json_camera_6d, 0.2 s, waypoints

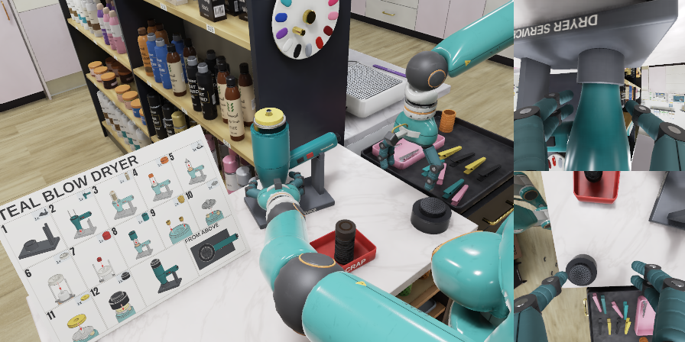R 325 3 946, 7 79 61, -60 -46 66, 91, tips 0 -55 145, 12 53 146, -12 54 147. L 40 26 1041, -6 -29 96, -99 11 -3, 74, tips 0 46 145, 12 -45 147, -12 -45 147. Base. Camera 735, -8 -79 -60
{"right": {"position": [0.325, 0.003, 0.946], "rotation": [-0.799, 0.408, -0.443, -0.598, -0.458, 0.657], "gripper": 0.091, "thumb": [0.000, -0.055, 0.145], "index": [0.012, 0.053, 0.146], "middle": [-0.012, 0.054, 0.147]}, "left": {"position": [0.040, 0.026, 1.041], "rotation": [0.100, 0.951, 0.293, -0.993, 0.113, -0.031], "gripper": 0.074, "thumb": [0.000, 0.046, 0.145], "index": [0.012, -0.045, 0.147], "middle": [-0.012, -0.045, 0.147]}, "base": [0.000, 0.000, 0.000]}

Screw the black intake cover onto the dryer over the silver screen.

{"right": {"position": [0.362, 0.030, 0.957], "rotation": [-0.777, 0.423, -0.466, -0.626, -0.444, 0.642], "gripper": 0.091, "thumb": [0.000, -0.055, 0.145], "index": [0.012, 0.054, 0.146], "middle": [-0.012, 0.053, 0.146]}, "left": {"position": [0.040, 0.026, 1.040], "rotation": [0.099, 0.951, 0.293, -0.993, 0.113, -0.031], "gripper": 0.075, "thumb": [0.000, 0.047, 0.145], "index": [0.012, -0.045, 0.147], "middle": [-0.012, -0.045, 0.147]}, "base": [0.000, 0.000, 0.000]}
